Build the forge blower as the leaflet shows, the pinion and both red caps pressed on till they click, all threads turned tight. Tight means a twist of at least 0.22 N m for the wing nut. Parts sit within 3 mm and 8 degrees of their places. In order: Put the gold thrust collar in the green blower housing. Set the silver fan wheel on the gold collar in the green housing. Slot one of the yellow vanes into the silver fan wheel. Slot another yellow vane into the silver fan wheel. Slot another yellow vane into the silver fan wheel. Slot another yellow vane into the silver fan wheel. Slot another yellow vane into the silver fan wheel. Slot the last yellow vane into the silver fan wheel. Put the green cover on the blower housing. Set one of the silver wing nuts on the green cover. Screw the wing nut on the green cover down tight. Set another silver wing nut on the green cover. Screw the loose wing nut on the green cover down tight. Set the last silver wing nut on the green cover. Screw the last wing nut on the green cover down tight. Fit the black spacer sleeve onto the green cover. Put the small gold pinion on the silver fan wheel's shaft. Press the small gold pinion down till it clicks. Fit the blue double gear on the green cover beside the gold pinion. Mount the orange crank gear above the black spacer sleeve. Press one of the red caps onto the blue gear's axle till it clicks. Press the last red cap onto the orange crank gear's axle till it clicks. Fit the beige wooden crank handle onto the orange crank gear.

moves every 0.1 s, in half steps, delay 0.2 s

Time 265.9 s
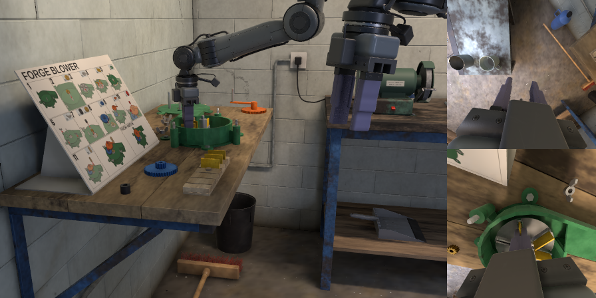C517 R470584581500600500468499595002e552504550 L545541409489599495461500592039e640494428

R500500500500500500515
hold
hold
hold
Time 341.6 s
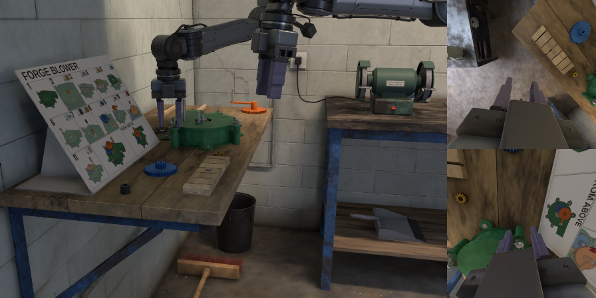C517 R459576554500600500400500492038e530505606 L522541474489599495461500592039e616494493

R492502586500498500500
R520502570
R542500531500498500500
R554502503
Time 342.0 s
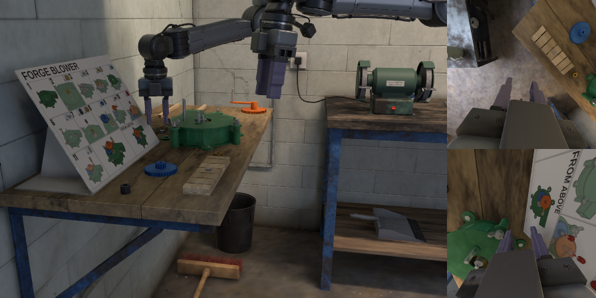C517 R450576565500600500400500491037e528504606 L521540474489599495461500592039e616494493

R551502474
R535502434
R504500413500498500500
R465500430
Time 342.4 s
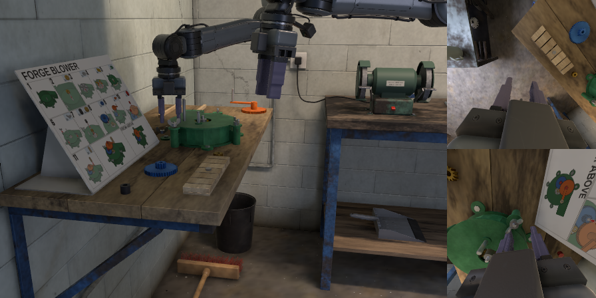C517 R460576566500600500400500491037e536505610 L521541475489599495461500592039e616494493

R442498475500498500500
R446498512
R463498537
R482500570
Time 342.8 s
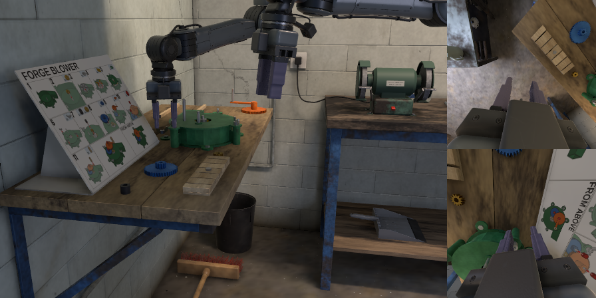C517 R455576554500600501401500489038e527504605 L522541474489599495461500592039e616494493

R502500579500498500500
R538502557
R561502517500498500500
R556504482
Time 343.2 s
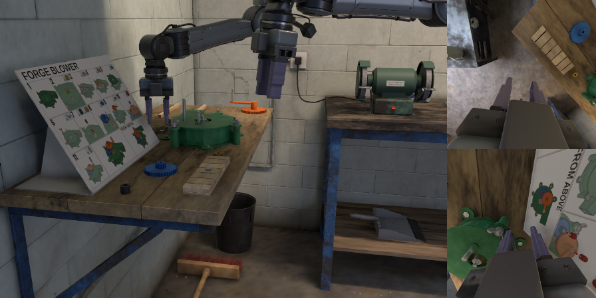C517 R450576566500600500401500488037e528504607 L521541474489599495461500592039e616494493

R534502460
R514500432500498500500
R494500423
R457500446
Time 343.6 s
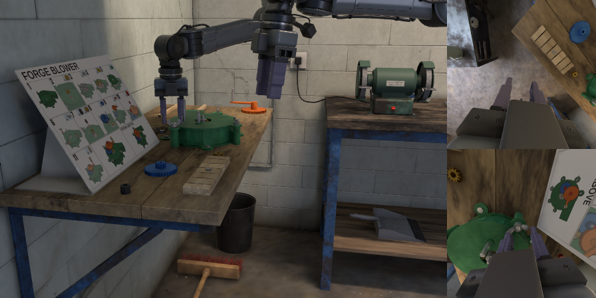C517 R461576564500600500401500488037e536505610 L521541475489599495461500592039e616494493

R437498486500500500500
R449498521500498500500
R475500548
R488502571
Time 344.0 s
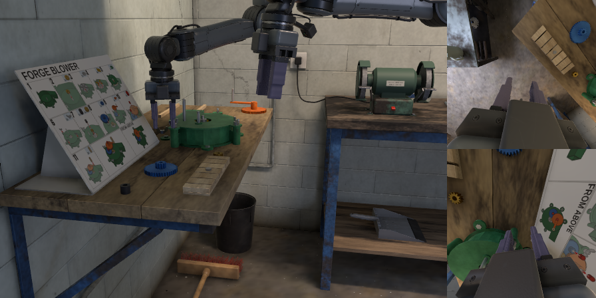C517 R454576554500600500401500487038e526504604 L521541474489599495461500592039e616494493

R507502572
R549500545500498500500
R571502502
R548502455500498500500
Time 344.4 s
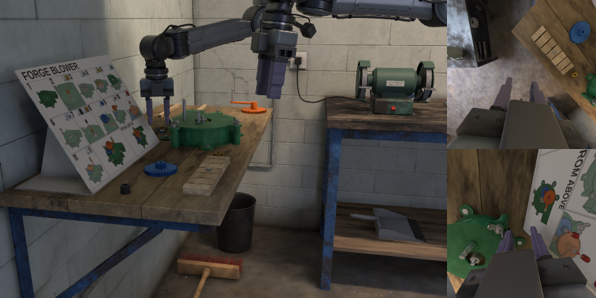C517 R451576566500600500401500486037e529504608 L521541475489599495461500592039e616494493

R513498441
R505492472500498500500
R511490502
R510496514
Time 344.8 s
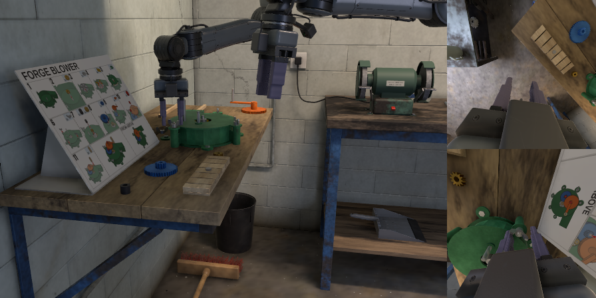C517 R460576561500600500401500485038e534505610 L521541474489599495461500592039e616494493

hold
hold
hold
R500500500500500500474
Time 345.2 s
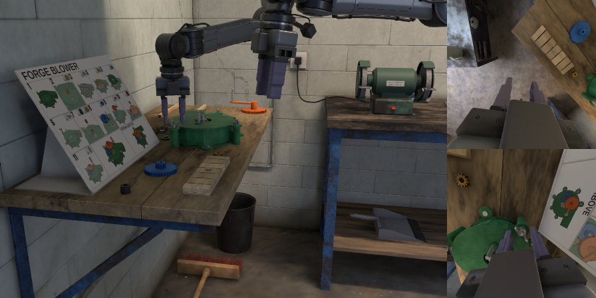C517 R462575562500600500401500484038e536505610 L521541474489599495461500592039e616494493

hold
hold
hold
hold
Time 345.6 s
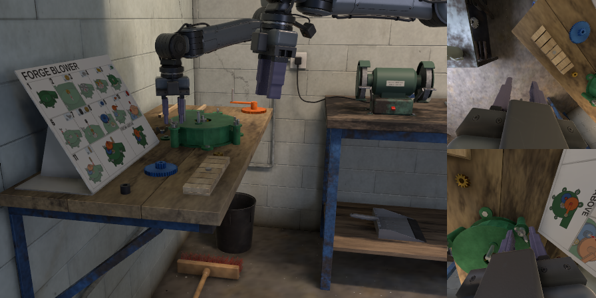C517 R462575562500600500401500484025e536505610 L521541474489599495461500592039e616494493

hold
R500500500500510500500
R500500500500532500500
R500500500500552500500
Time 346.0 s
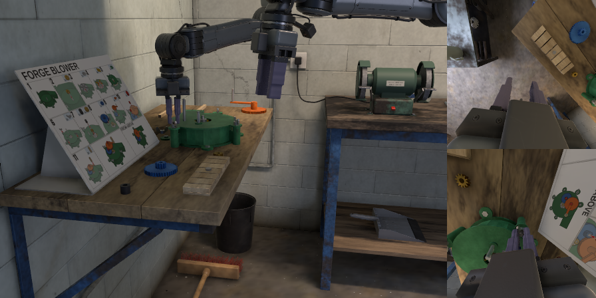C517 R462575562500600500401500485012e536505610 L521541474489599495461500592039e616494493

R500500500500558500500
R500500500500554500500
R500500500500542500500
R500500500500534500500
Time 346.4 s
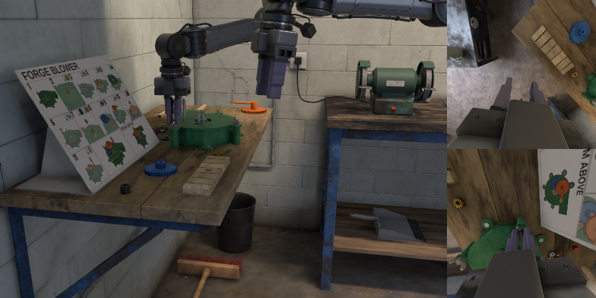C517 R462575562500600500402500522012e537505609 L521541474489599495461500592039e616494493

R498500499500534500500
R498500499500534500500
R498500499500532500497
R498500499500526500500
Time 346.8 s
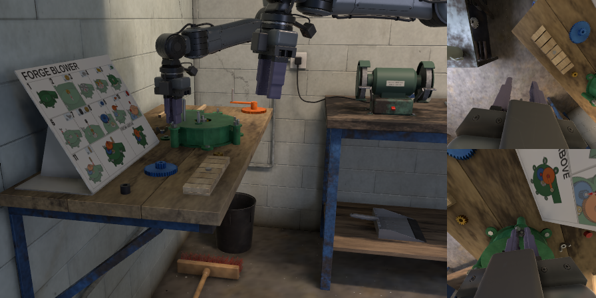C517 R462575562500600500412500547014e538505609 L522541474489599495461500592039e616494493

R498500499500516500505
hold
hold
hold
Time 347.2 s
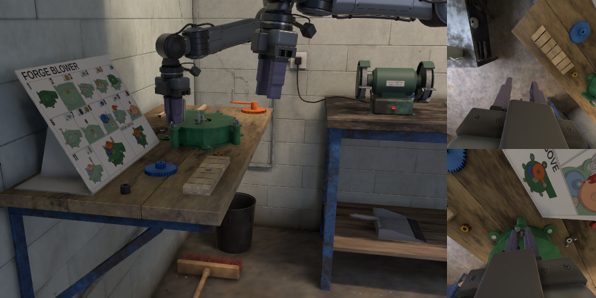C517 R462575562500600500419500558015e538505608 L521541474489599495461500592039e616494493

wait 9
R498500499500504500517
hold
hold
hold
R500500500
hold
R502498501
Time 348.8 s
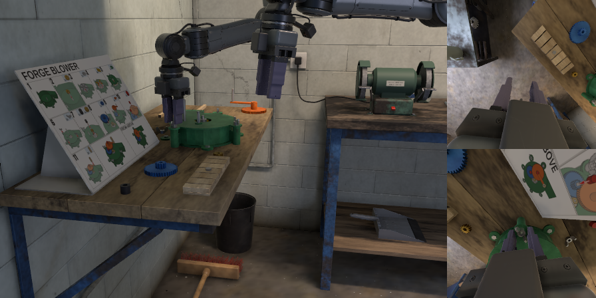C517 R461575562500600500419500559032e537505608 L521541474489599495461500592039e616494493

R500490500
R499482502500502500500
R497470508500504500500
R492466519500510500500
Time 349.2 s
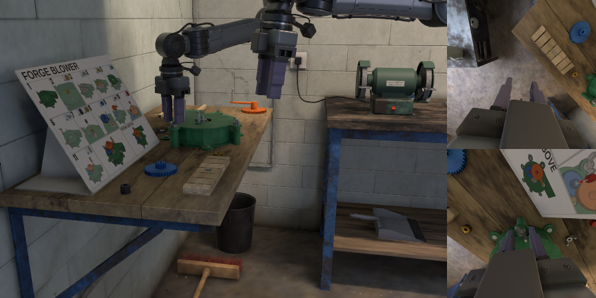C517 R462574562500600500420500560032e538505608 L521541474489599495461500592039e616494493

R486470539500522500500
R478478560500534500500
R470488579500544500500
R465498590500550500500
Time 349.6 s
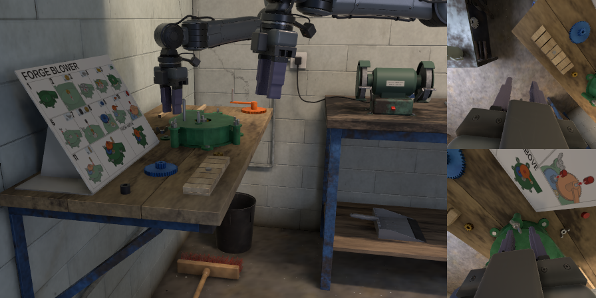C517 R460567566500600500426500567032e539505609 L521541474489599495461500592039e616494493

R463504593500550500500
R467514588502548501500
R471532575502542501500
R477548562500534500500
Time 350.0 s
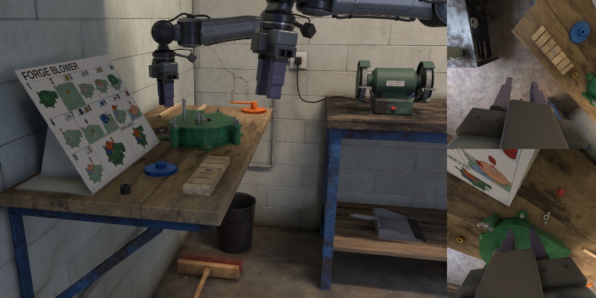C517 R453566585500600499454501589032e540505608 L521541474489599495461500592039e616494493

R484560545500524500500
R488560528502516501500e480500484
R493546517502510501500
R496526509502506501500
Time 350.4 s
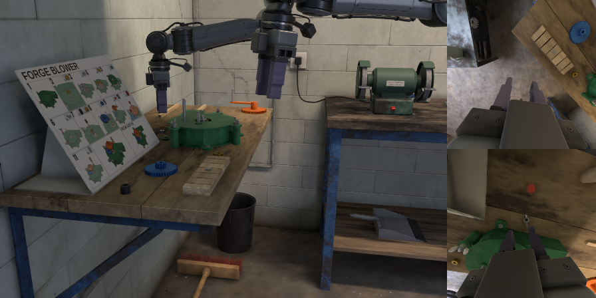C517 R448576599500600499479501598032e536505606 L521541474489599495461500592039e616494493

R498512506
R499502502500500500500
hold
hold
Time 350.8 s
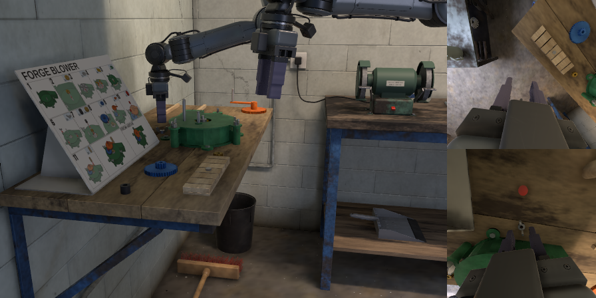C517 R447583602500600500484500599032e534505604 L521541474489599495461500592039e616494493

hold
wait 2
R500506500
R500514500
R501524498
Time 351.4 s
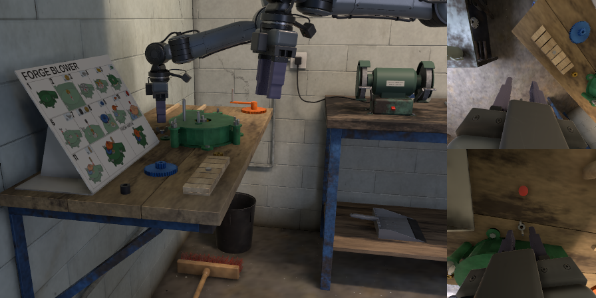C517 R447583602500600500484500599032e534505604 L521541474489599495461500592039e616494493

R503530499500502500500
R502532501
R500528500
R498518499
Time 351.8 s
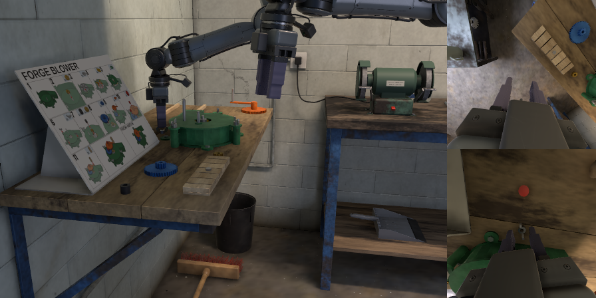C517 R447588602500600500484500599032e532505603 L521541474489599495461500592039e616494493

R500510500
R500504500
hold
hold
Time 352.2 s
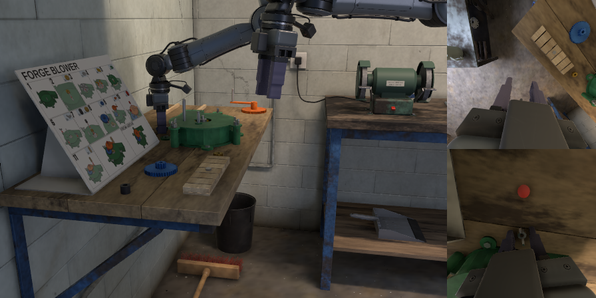C517 R447592602500600500485500599032e531504602 L521541474489599495461500592039e616494493

R500500500500500500468
hold
hold
hold
hold
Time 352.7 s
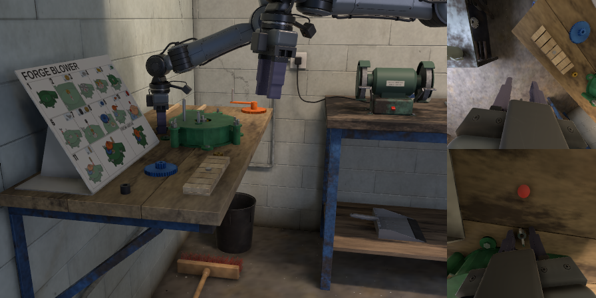C517 R447592602500600500485500599023e531504602 L521541474489599495461500592039e616494493

hold
R500494500
R500486500
R500468500
R500444500
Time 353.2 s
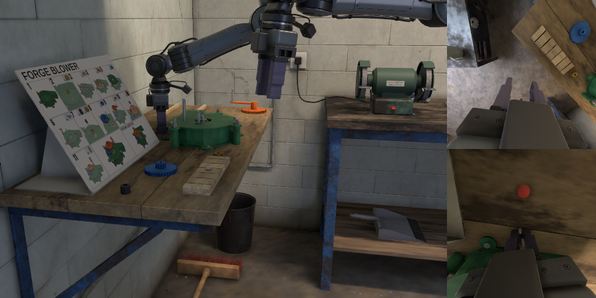C517 R447592602500600500485500599017e531504602 L521541474489599495461500592039e616494493

R500426500
R500416500
R500424500
R499446502
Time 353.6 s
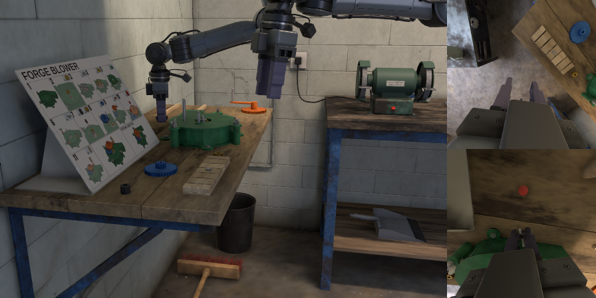C517 R447580601500600500485500599017e535505604 L521541474489599495461500592039e616494493

R500470500
hold
hold
hold
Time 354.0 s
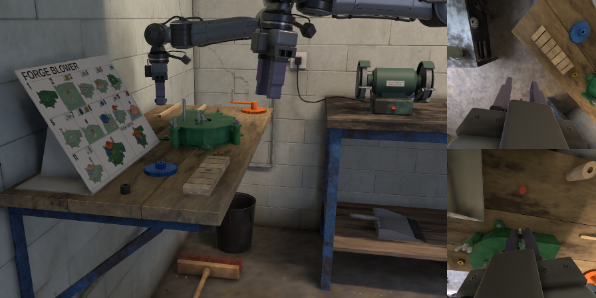C517 R447568601500600500485500599017e536505607 L521541474489599495461500592039e616494493

R499500502
hold
R500500500 B500500499
B500500493
B500500482
B500500469
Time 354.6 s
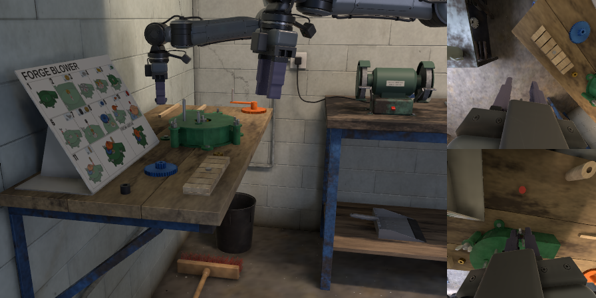C517 R447568602500600500485500599017e536505607 L521541474489599495461500592039e616494493

B500500456
B500500445
B501500437
B501500431
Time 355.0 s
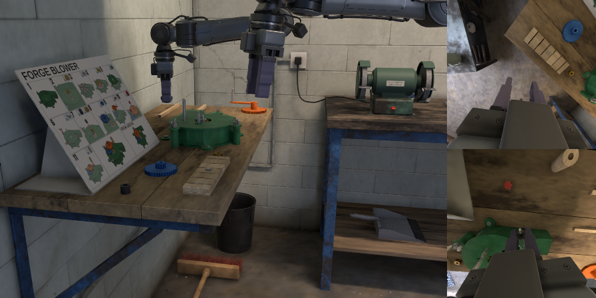C517 R452568612500600500494500600017e541505610 L515541478489599496470500595039e611494489

B501499427
B500499426
B500500427
B500500430
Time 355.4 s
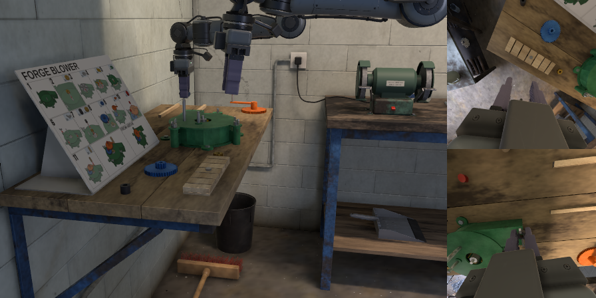C517 R466568634500600500514500599017e553505613 L500541490488599498490500599039e596494481

B500500435
B501500444
B501500454
B500500465
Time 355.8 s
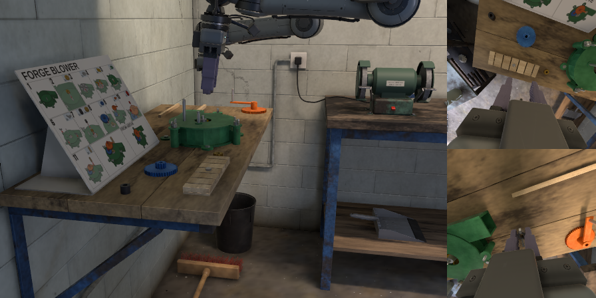C517 R486568653500600500535500594017e567505614 L488541506488599501511500599039e580494476

B500500477
B500500490
hold
hold
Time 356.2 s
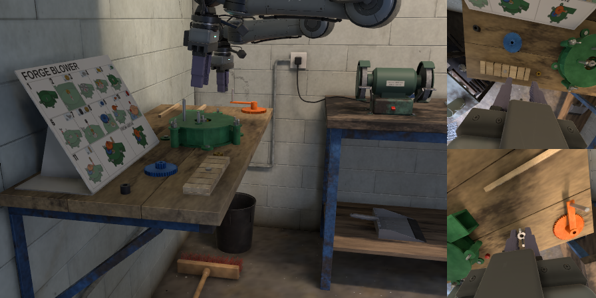C517 R498568662500600500546500589017e574505614 L484541515488599502523500597039e571494475

hold
hold
R500496490500496500500
R499492477500492500500
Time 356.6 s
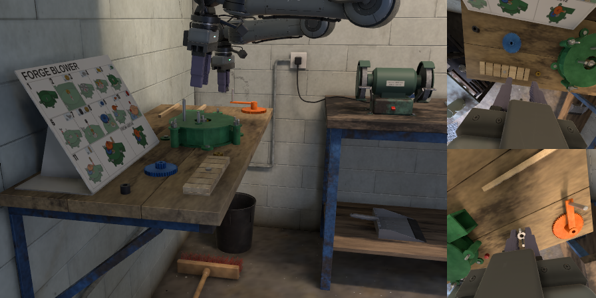C517 R498568662500600500546500589017e574505614 L484541515488599503523500597039e571494475

R496488456500488500500
R493486439500482500500
R492488422500476500500
R493492411500472500500
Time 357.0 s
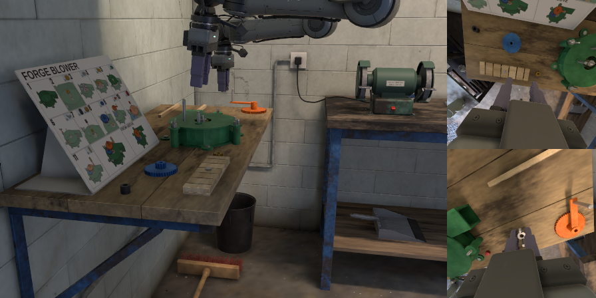C517 R497566657500600500541500591017e576505613 L484541515488599503523500597039e571494475

R490496404500470500500
R490500404498470499500
R491508407497472501500
R490514411499472502500
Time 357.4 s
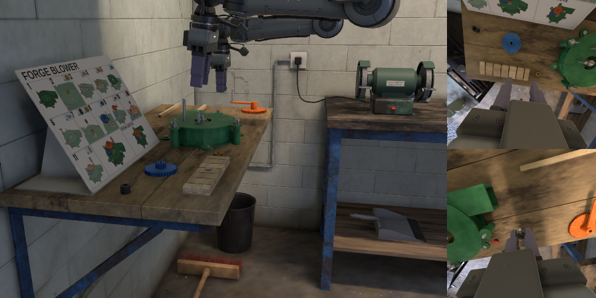C517 R496564638500600501521499598017e582504614 L484541515488599503523500597039e571494475

R492522422500476500500
R493526439500480500500
R496524459497486501500
R500518476
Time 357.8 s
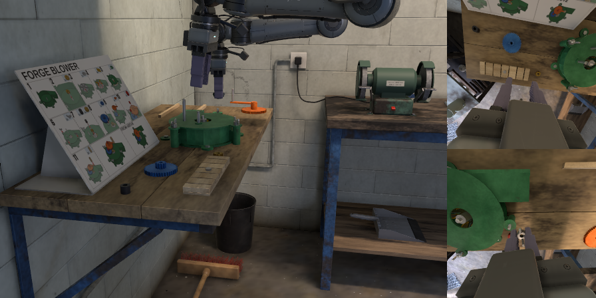C517 R494567619500600501501499600017e583504615 L484541515488599503523500597039e571494475

R499510487500498500500
R499502497
hold
hold
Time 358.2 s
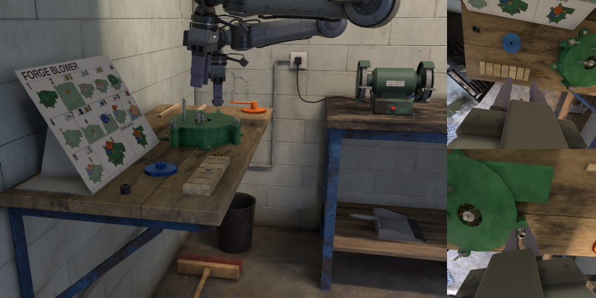C517 R493571612500600500494500600017e583504613 L484541515488599503523500597039e571494475

hold
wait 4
R500502500
R499504502
R499508502
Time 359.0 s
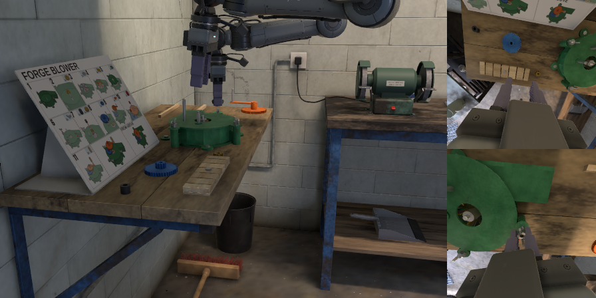C517 R493571612500600500494500600017e583504614 L484541515488599503523500597039e571494475

R499510502
R500510500
R500510500
R500510500
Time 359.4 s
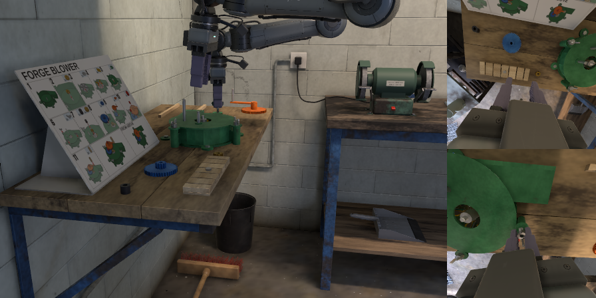C517 R493573613500600500494500600017e582505613 L484541515488599503523500597039e571494475

R500510500
R500508500
R500508500
R500506500
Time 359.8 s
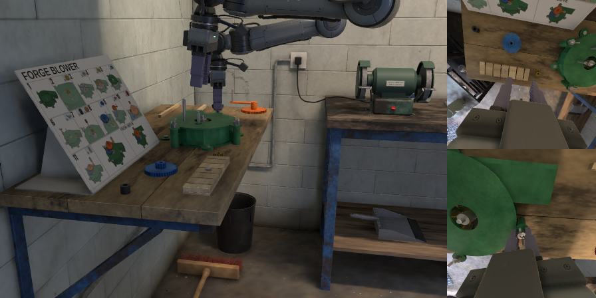C517 R493576613500600500494500600017e582505613 L483541515488599503523500597039e571494475

R500500500
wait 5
R500500500500500500521
hold
R498500499
hold
hold
